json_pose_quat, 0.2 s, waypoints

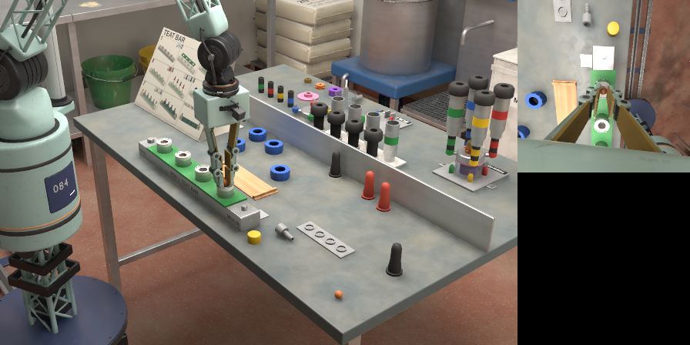R 647 46 106, 0 0 -100, -59 -81 0, 17. Base. Camera 1355 -1316 939, -36 80 -47, 91 41 0
{"arm": {"position": [0.647, 0.046, 0.106], "rotation": [0.000, -0.951, 0.310, 0.000], "gripper": 0.017}, "base": [0.000, 0.000, 0.000]}

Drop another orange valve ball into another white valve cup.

{"arm": {"position": [0.648, 0.047, 0.106], "gripper": 0.028}}
